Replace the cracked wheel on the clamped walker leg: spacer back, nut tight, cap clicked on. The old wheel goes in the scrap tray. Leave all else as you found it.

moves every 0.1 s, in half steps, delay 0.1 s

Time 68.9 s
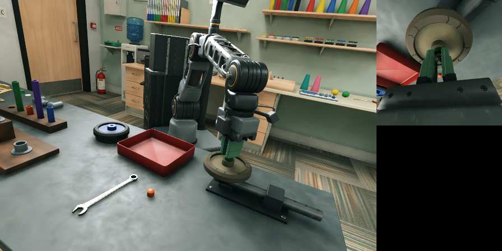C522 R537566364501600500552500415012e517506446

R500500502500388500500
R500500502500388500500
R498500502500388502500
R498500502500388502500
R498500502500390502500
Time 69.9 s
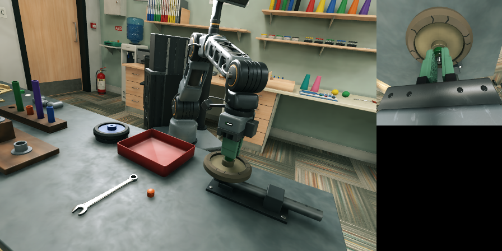C522 R537566364501600500551500586012e517506446

R498498502500388502500
R498498500500388502500
R498498500500388502500
R498498500500388502500
R498498500498390502500
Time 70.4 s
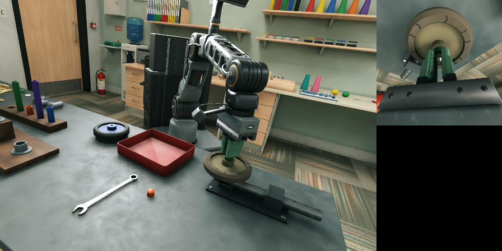C522 R537566365501600500461500592012e517506446

R498498500498394502500
R498498500500404502500
R498498500500436500500
R498498500500474500500
hold
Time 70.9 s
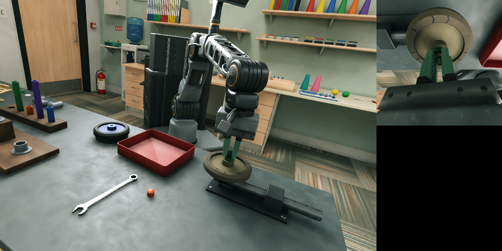C522 R537566365500600500404500529012e517506446

hold
R498500500500500500510
R498500500500500500509
hold
hold
hold
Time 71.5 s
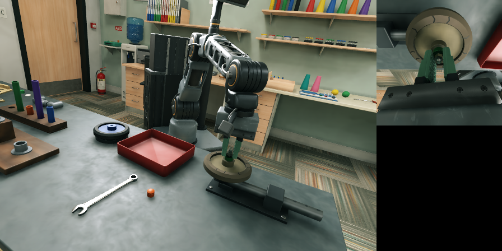C522 R537566365500600500404500527021e517506446

hold
R500500500500516500500
R500500500500552500500
R500498500500584500500
R500498500500602500500
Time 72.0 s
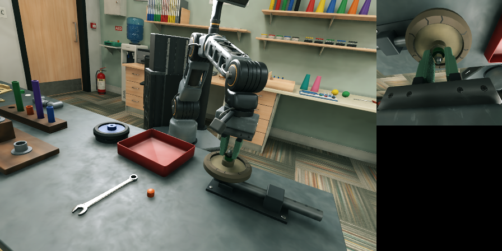C522 R537566365500600500414500551021e517506446

R500500500500608500500
R500500500500610500500
R500500500500612500500
R500500500500612498500
R500500500500610498500
